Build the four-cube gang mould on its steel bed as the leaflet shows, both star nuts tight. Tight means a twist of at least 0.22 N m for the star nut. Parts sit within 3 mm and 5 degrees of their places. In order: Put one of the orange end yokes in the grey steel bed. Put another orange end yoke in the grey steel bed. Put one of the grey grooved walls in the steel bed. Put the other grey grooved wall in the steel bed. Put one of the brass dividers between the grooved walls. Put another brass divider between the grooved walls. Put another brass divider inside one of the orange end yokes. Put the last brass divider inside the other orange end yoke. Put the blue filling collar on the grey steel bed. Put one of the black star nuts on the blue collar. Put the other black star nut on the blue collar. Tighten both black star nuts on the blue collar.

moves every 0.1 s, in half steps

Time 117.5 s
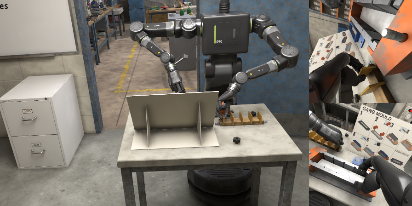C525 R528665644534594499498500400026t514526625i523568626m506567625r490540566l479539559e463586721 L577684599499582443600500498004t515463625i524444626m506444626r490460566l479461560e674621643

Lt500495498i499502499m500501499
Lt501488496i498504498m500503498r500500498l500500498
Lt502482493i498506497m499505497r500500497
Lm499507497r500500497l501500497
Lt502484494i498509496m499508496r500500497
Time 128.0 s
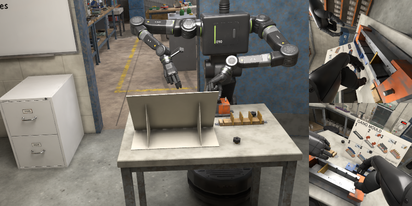C525 R520650641530595490501489401026t514526625i523568626m506567625r490540566l479539559e465578731 L572669623497582443600502498022t515472625i524435625m507435625r490460566l479461560e675619642

R450400479477494508500e519446553 L559516416
R451404482478492506500 L560516419501498498500
R449400481478492506500e524444543 L557512421501498498500
R449402481477494505500e521474545 L551512428
R453404481477492504500e510516544 L538510448
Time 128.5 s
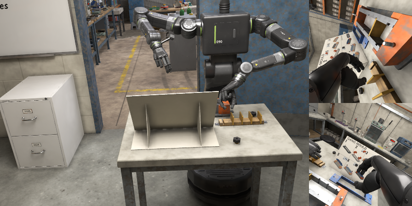C525 R507625636525593473508470405026t514526625i523568626m506567625r490540566l479539559e470565743 L586673603499582443600500498022t515472625i524435625m507435625r490460566l479461560e684612642

R457412483479492505500e501538535 L525506466
R468434487485494503500e498536520 L513504484
R480456491488496500500e499524511
R493478496
hold
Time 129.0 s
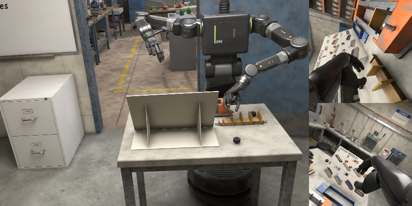C525 R499610632525589462513458410026t514526625i523568626m506567625r490540566l479539559e471572749 L589674598499582443600500498022t515472625i524435625m507435625r490460566l479461560e686610642

L502498501
hold
hold
L500510500
L501522503498500499500
L501534503
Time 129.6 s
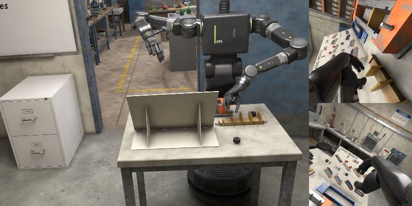C525 R499610632525589462513458410026t514526625i523568626m506567625r490540566l479539559e471572749 L589677599499582443600500498022t515472625i524435625m507435625r490460566l479461560e685611642

L502538501
L501534498
L502524501
L502512501
L502504501
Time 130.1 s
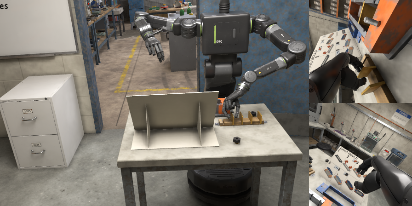C525 R499610632525589462513458410026t514526625i523568626m506567625r490540566l479539559e471572748 L589684599499582442600500498022t515472625i524435625m507435625r490460566l479461560e684617644

hold
Lt500496500i500502500m500503500
Lt500494500i500504500m500505500
Lt500494500i500504500m500505500
Lt500494500i500504500m500505500
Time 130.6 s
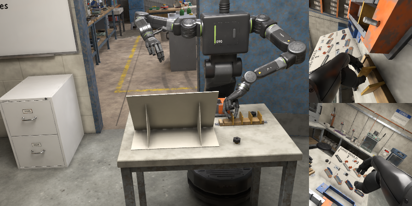C525 R499610632525589462513458410026t514526625i523568626m506567625r490540566l479539559e471572748 L589684599499582442600500498011t515466625i524439625m507440625r490460566l479461560e684617644

Lt500495500i500504500m500505500
Lt500495500i500505500m500505500
Lt500494500i500505500m500505500
Lt500499499i500505500m500501499
Lt501495499i500501500m499502499
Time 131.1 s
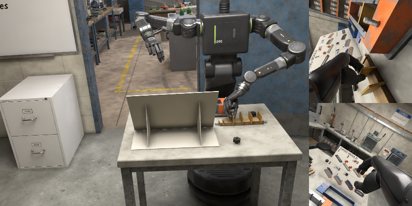C525 R499610633525589462513458410026t514526625i523568626m506567625r490540566l479539559e471572749 L589684599499582442600500498004t515463625i524444626m507444626r490460566l479461560e684617644

Lt501489497i499503499m499505498r500500499l500500499
Lt502483494i498505497m499507497r500500497l500500497
Lt502481493i498508497m499509496
Lr500500497l501500497
Li499508497r500500497
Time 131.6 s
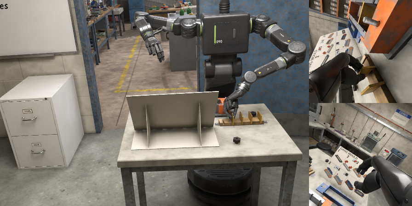C525 R499610632525589462513458410026t514526625i523568626m506567625r490540566l479539559e471572748 L589684599499582442600500498001t515460625i523444626m506444626r490460562l479461556e684617644

Lr500500497l500500498
Lr500500497l500500498
hold
Lr500499497l500499498
L502496501
L502492501
L503484499t501483494r499499499l500499499
